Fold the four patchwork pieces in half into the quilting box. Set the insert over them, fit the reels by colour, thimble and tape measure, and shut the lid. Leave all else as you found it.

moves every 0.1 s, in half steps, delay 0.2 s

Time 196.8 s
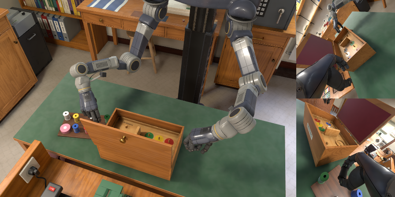C549 R435738433507599489535487407034t515521624i523570626m506570625r490543556l478542551e473717508 L543715371493598481593500464030t515476624i524430626m506431625r490460566l478461560e607686431

R521504552492474512500
R519508554490472513500
R519510554491472515500
R520512551491474515500
R520514551490474513500
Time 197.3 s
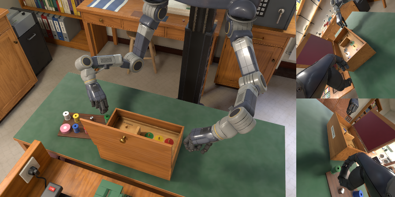C549 R439739447497598481559487421034t515521624i523570626m506570625r490543556l478542551e477725516 L543715371493598481593500464030t515476624i524430626m506431625r490460566l478461560e607686431

R521516549492474512500
R520520548492474512500
R520532545490476510500
R518542542490480510500
R515544532492484506500
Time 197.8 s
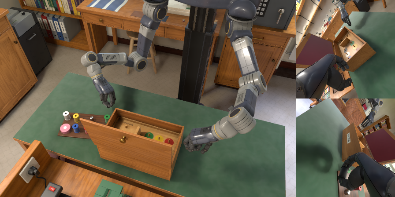C549 R444745460491595470578488438034t515521624i523570626m506570625r490543556l478542551e483730525 L543715371493598481593500464030t515476624i524430626m506431625r490460566l478461560e606686431

R510536523495488504500
R506520513
R502506506500498500500
R501500502
hold
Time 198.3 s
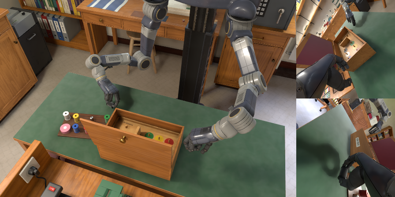C549 R446753465490593465583489446034t515521624i523570626m506570625r490543556l478542551e488733530 L543715371493598481593500464030t515476624i524430626m506431625r490460566l478461560e606686431

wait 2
R501500502
R501504502
R501508502
R500508503
R498506501498500501500
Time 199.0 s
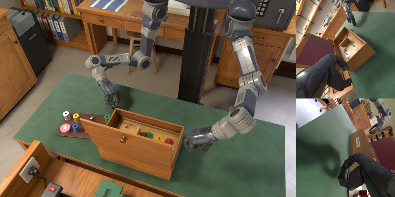C549 R447753465490593465583489446034t515521624i523570626m506570625r490543556l478542551e488733530 L543715371493598481593500464030t515476624i524430626m506431625r490460566l478461560e606686431

R500506500
R501508502
R501508502
hold
R501502502
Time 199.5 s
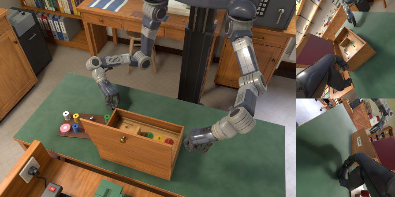C549 R446756465490593465583489446034t515521624i523570626m506570625r490543556l478542551e488733530 L543715371493598481593500464030t515476624i524430626m506431625r490460566l478461560e606686431

hold
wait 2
Rt500507499i500496499m500497499
Rt501500500i500499500m500499500
Rt500499500i500502500m500502500
Rt500498500i500503500m500503500
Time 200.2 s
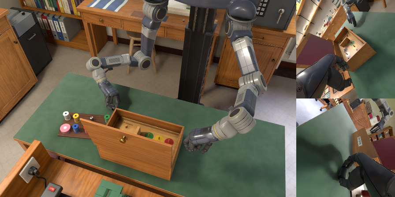C549 R446756465490593465583489446035t515520624i524570626m506570625r490543556l478542551e489733530 L543715371493598481593500464030t515476624i524430626m506431625r490460566l478461560e606686431

Rt500497500i500504500m500504500
Rt500494500i500507500m500506500r500499502l500499501
Rt500496500r500497503l501497503
Rt500499500i500503500r500498506l500499504
Rr500499504l500499503
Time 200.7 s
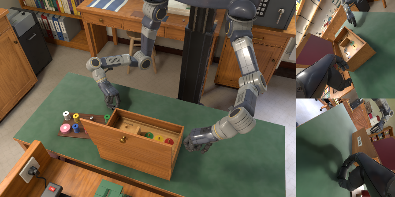C549 R446756465490593465583489446044t515516624i524575626m506575625r490542556l478542551e489733530 L543715371493598481593500464030t515476624i524430626m506431625r490460566l478461560e606686431

Rr500500503l501499506
Rr500500502
Rr500500502
Rr500500502
Rr500500502
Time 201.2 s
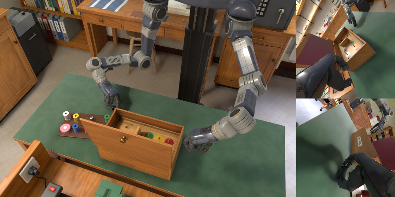C549 R446756465490593465583489446048t515515624i524578626m506578625r490540563l479539559e489733530 L543715371493598481593500464030t515476624i524430626m506431625r490460566l478461560e606686431

Rr500500502
hold
Rr500500501
R501490502502502499500
R500476500503506498500
R500464500506510495500
R500460500512516493500
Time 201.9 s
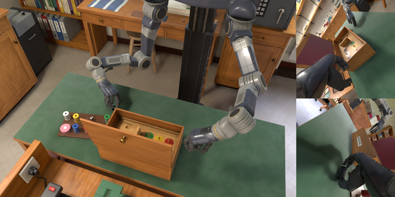C549 R446755465490593466583489445048t515515624i524578626m506578625r490540566l479539559e489733530 L543715371493598481593500464030t515476624i524430626m506431625r490460566l478461560e606686431

R500466500514520489500
R497478500513524484500
R496486501512526483500
R494490502512526483500
R494492502512526483500
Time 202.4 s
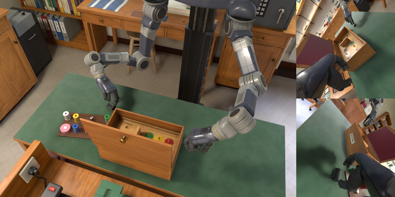C549 R446747465495597478570488430048t515515624i524578626m506578625r490540566l479539559e486732527 L544715371493598481593500464030t515476624i524430626m506431625r490460566l478461560e606686431

R494492502512526483500
R494494505512526483500
R492496506513526484500
R491496505513526484500
R492496503512526483500
